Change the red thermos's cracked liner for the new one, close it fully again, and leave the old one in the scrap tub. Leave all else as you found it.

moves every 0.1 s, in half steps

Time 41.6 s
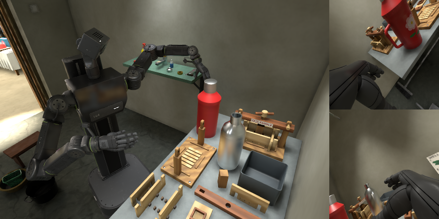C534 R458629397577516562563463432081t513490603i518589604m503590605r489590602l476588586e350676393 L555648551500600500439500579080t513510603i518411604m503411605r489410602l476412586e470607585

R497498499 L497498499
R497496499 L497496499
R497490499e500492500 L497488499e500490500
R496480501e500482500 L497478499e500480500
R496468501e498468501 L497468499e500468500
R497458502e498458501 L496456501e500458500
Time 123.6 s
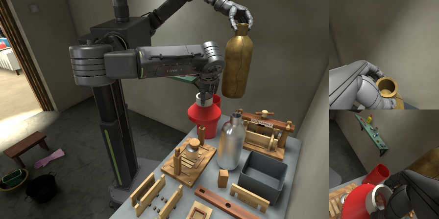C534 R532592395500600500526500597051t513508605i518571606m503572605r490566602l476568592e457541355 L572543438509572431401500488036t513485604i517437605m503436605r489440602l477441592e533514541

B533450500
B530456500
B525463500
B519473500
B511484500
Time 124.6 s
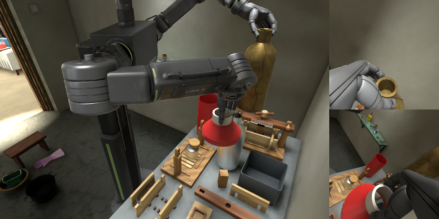C534 R540591371500600499526501597051t513508605i518571606m503572605r490566602l476568592e466541329 L579542413509572431401500488036t513485604i517437605m503436605r489441601l477441592e542514515

hold
hold
hold
hold
hold
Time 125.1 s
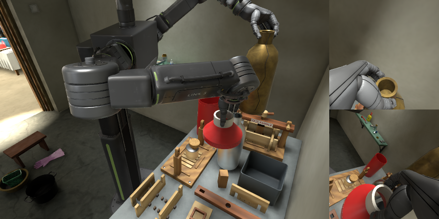C534 R541592369500600500526500597051t513508605i518571606m503572605r490566602l476568592e466541329 L580543412509572431401500488036t513485604i517437605m503436605r489441602l477441592e542514515

hold
hold
hold
hold
Rt503520497i499487498
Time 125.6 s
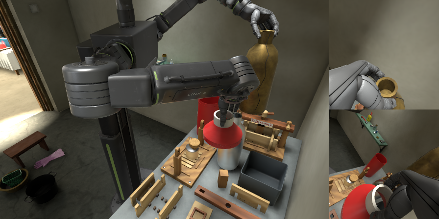C534 R541592369500600500526500597051t513508605i518571606m503572605r490566602l476568592e466541329 L580543411509572431401500488036t513485604i517437605m503436605r489441602l477441592e542514515

hold
hold
Rt500520498i499487499 L505500497
L515506487
L532516473
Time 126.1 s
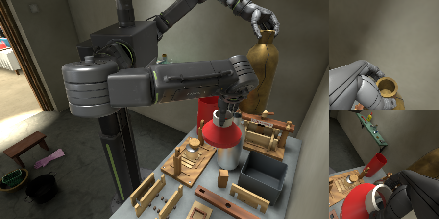C534 R541591369500600500526500597051t514508605i517571605m503572605r490565602l476568592e466541329 L581543411509572431401500488036t513485604i517437605m503436605r489441602l477441592e542514514

L545524459500500500500
L555534450
L559540445e522530429
L555546445500500500500t501474493m500509498r501503500
L547552448
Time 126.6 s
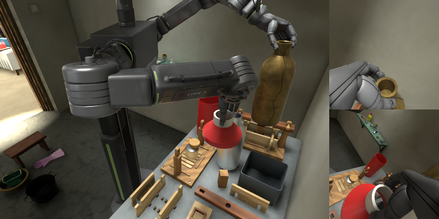C534 R541592369500600500526500597051t514508605i517571605m503572605r490565602l476568592e466541329 L592550400508572431401500488036t513485604i517437605m503436605r489441602l477441592e547519502

L536558451500500500500
Rt499520498 L527566455500500500500
L518574459
L507580461500498500500e509542445
L498586465501498502500e506540449
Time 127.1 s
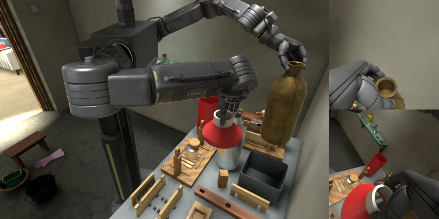C534 R541592369500600500526500597051t513507605i517571605m503572605r489566602l476568592e466541329 L598563391508573432401499488036t512485604i517437605m503436605r489440602l477441592e550528491

L490592468e506542452
L487594470
L483596473502500499500
L485592474t503474493r501504499
L485586479e503550462
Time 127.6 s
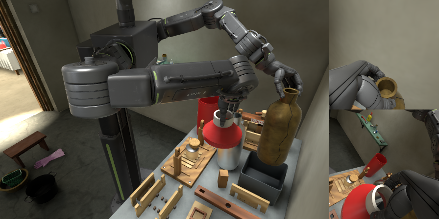C534 R541592369500600500526500597051t513507605i517571605m503572605r489566602l476568592e466541329 L596584383508574433401499488036t512485604i517437605m503436605r489440602l477441592e551537482

L489572488500500500500e503546473
L492560496e502536482
L495552503e504536485
L497554502e501534484
L497568499503500501500e504560488
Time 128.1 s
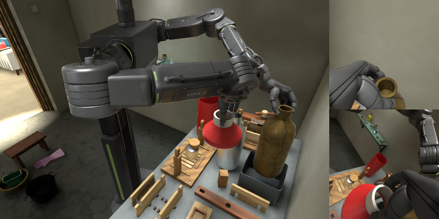C534 R541592369500600500526500597051t513507605i517571605m503572605r489566602l476568592e466541329 L595598381507574433401499488036t512485604i517437605m503436605r489441602l477441592e552545479

L499584496
L499600496504500502500
L498602497
L497584499e493572483
L497560502e495564489
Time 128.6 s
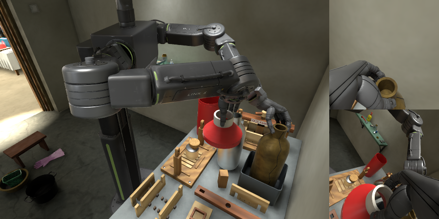C534 R541592369500600500526500597051t513507605i517571605m503572605r489566602l476568592e466541329 L595617379506575435401498488036t512485604i517437605m503436605r489441602l477441592e551560475

L496534505e497546495
L496520505e497536499
Le498518497
L498502504
hold
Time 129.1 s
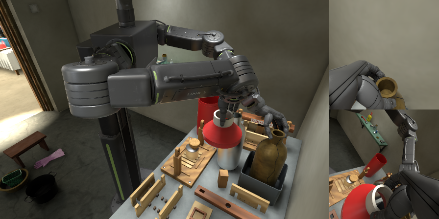C534 R541591369500600500526500597051t513507605i517571605m503572605r489566602l476568592e466541329 L595623379507575435401498488036t513485604i517437605m503436605r489441602l477441592e551566475

hold
hold
L498496504
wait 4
Rt502521498
hold
hold
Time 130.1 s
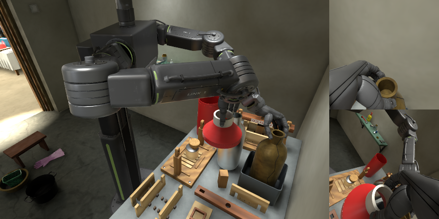C534 R541592369500600500526500597051t513508605i517571605m503572605r489566602l476568592e466541329 L595623379507575435401498488036t513485604i518437605m503436605r489441602l477441592e551566475

L498498504t502481496i499511498m501506498r500502500
L498500504t500494500i500503500m500502500r500501500
Lt500501500i500499500m500499500r500499500l500499500
Lt500501500i500499500m500499500r500498500l500498500
Rt500520497 Lt500501500i500498500m500498500r500497500l500497500
L498500504t500502500i500498500m500497500r500497500l500497500
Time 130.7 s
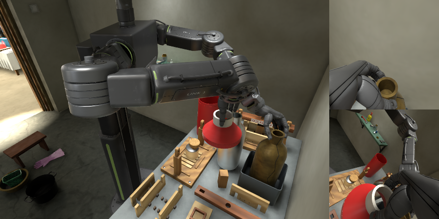C534 R541591369500600500526500597051t513508605i517571605m503572605r489566602l476568592e466541329 L595623379507575435401498488041t513488605i518435605m503434606r489439602l477439592e551566475

Lt500506500i500494500m500494500r500491500l500492500
Lt500512499i500489500m500490500r500486500l500484499
Lt499511499i500491500m500492500
Lt500505500
Lt500499500
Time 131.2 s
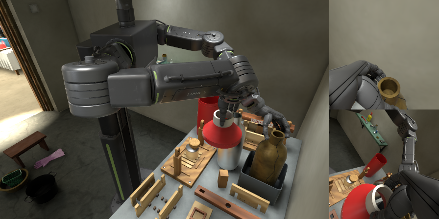C534 R541592369500600500526500597051t513508605i517571605m503572605r489566602l476568592e466541329 L595623380507575435401498488062t513500604i518425605m503424606r489425602l477422591e551566475

hold
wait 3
L498496504
L498490508
L496466522
L493442536
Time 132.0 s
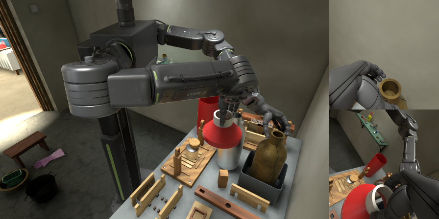C534 R541592369500600500526500597051t513508605i517571605m503572605r489566602l476568592e466541329 L595620381507575435401498488060t513497604i518424605m503424606r489424602l477422591e552565477

L490426548499502498500e521446556
L485428559499506498500
L474446571497512499500
L461466585496520501500
L452482596496526501500
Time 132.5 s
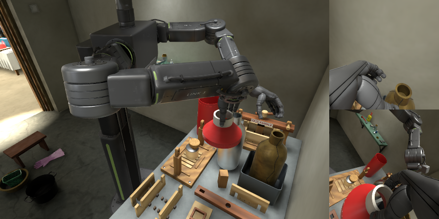C534 R541592369500600500526500597051t513508605i517571605m503572605r489566602l476568592e466541329 L591609394503574433400499495060t513497604i518424605m503424606r489424602l477422591e556556492

L445492604493532500500e507492629
L442498606493534500500e498496630
L439500605493534500500e489496624
L440502603493534500500e481498620
L442504596493532500500
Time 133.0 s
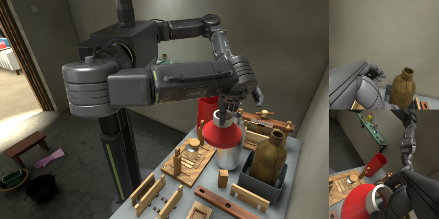C534 R541592369500600500526500597051t513508605i517571605m503572605r489566602l476568592e466542329 L580609412490572431401500514060t513497604i518424605m503424606r489424602l477422591e556555518

Rt499520498i500487499 L449508577494528502500
L457516554496522501500
L471520525
L481520504498508501500
L489514495
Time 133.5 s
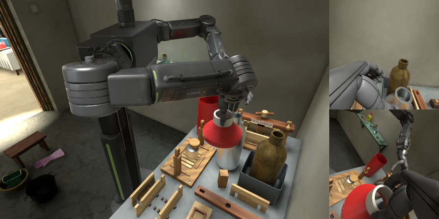C534 R541591370500600500526500597051t511507605i518571605m503572605r489566602l476568592e466542329 L572612422480569431404500528060t513497604i518424605m503424606r489424602l477422591e552558530

hold
Rt502521498
hold
hold
hold
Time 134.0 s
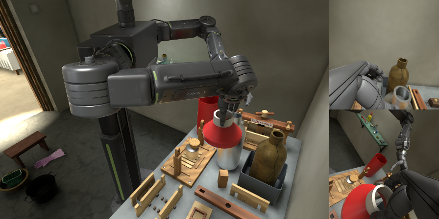C534 R541591369500600500526500597051t512507605i518571605m503572605r489566602l476568592e466542329 L572613422479569431404500529060t513497604i518424605m503424606r489424602l477422591e552559530

L496502498
L494508492
L491518484
L490526475
L488534469
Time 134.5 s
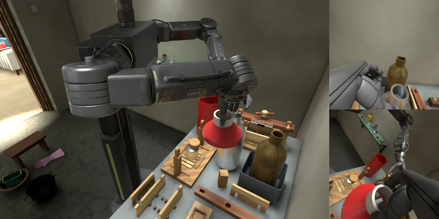C534 R541591369500600500526500597051t512507605i518571605m503572605r489566602l476568592e466542329 L571616419479569431404500529060t513497604i518424605m503424606r489424602l477422591e553561528

L486536466
L485536464e508532458
Rt503520497 L486534469t500496500i500503500m500503500r500503500l500506501
L489528474t500494500i500505500m500505500r500505500l500508501
L490520482t500494500i500505500r500505500l500507501
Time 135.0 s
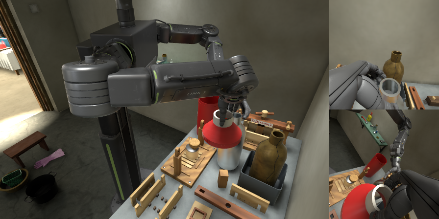C534 R541592369500600500526500597051t514508605i518571605m503572605r489566602l476568592e466541329 L569623412479569431404500529053t513493604i518428605m503427606r489428602l477429592e554568520

L493510490t500494500i500505500m500505500r500505500l500505500
Rt500520498r500499500 Lt500495500i500505500m500505500r500505500l500505500
Lt500495500i500505500m500505500r500505500l500505500
Lt500496500i500505500m500505500r500505500l500505500
Lt500496500i500505500m500506500r500505500l500505500
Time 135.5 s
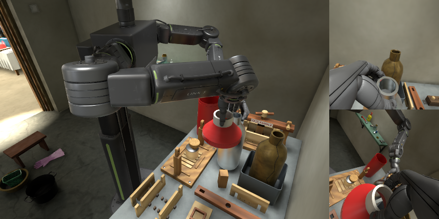C534 R541592369500600500526500597051t513507605i518571605m503572605r489566602l476568592e466541329 L568624410479569431404500529041t513487604i518434605m503433606r489435602l477436592e555569519

Lt499500500i500501500m500501500r500505500l500502500
Lt500489499i500504500m501502499
Lt501478495i500509498m501504498
Lt502472493i500513498m500507498
Lt502475493i499514497m500508498r500504499
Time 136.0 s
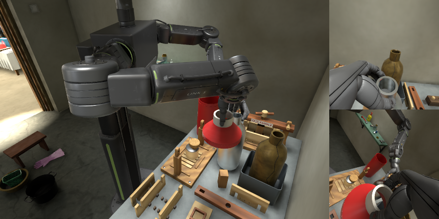C534 R541592369500600500526500597051t513507605i518571605m503572605r489566602l476568592e466541329 L568624410479569431404500529037t513484604i518434605m503433605r489438602l476438592e555569519

Lt502475493i499516497m500511498l500502500
hold
L499492503r501504499
L499482503
L499460503
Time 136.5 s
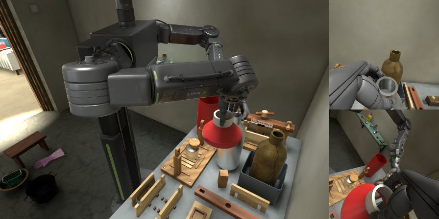C534 R541592369500600500526500597051t513507605i518571605m503572605r489566602l476568592e466541329 L568623410479569431404500529037t513484604i518435605m503434606r489439602l476439592e555569519

L498434501
L500406500e506422498
L501388494502500499500
L505374489
L505370487502498499500
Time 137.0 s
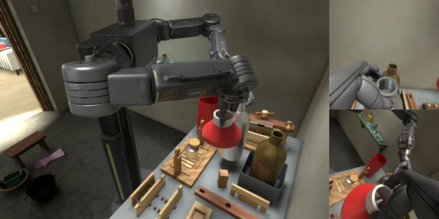C534 R541591369500600500526500597051t513507605i518571605m503572605r489566602l476568592e466541329 L569603409480570431404500528037t513484604i518435605m503434606r489439602l476440592e555555519

L507366483502498499500e489392484
L509364482502498499500e482388478
L510364479502498499500e477390477
L510364479e473400475
L510366476502498499500e470410474
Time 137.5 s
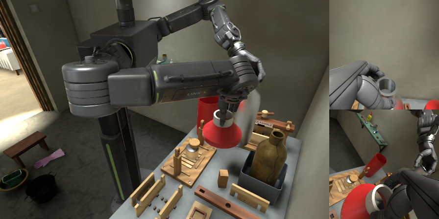C534 R541592369500600500526500597051t513507605i518571605m503572605r489566602l476568592e466541329 L572577404481571432404500527037t513484604i518435605m503434606r489439602l476440592e552533515

L512368475e471420472
L513378476502498499500e473436472
L510394479e479452473
L506416484e484466477
L505436489
